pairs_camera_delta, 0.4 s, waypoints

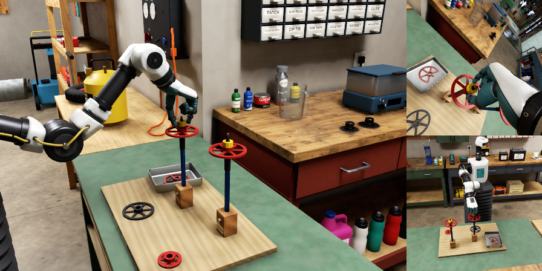R -64 -43 1092, 1 94 34, 81 -21 55, 19, tips 15 23 124, 15 71 125, 6 43 73, -10 41 65, -22 40 58. Base. Camera 650, -1 -94 -35

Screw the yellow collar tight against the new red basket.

position x=+0 y=+0 z=+0 rotation rx=-0.1 ry=-42.7 rz=-15.5 grip=-1 thumb thumb_x=+0 thumb_y=+0 thumb_z=+0 index index_x=+0 index_y=-1 index_z=+0 middle middle_x=+0 middle_y=+0 middle_z=+0 ring ring_x=+0 ring_y=+0 ring_z=+1 little little_x=+0 little_y=+0 little_z=+1 | base forward=+0 left=+0 turn_left=+0.0
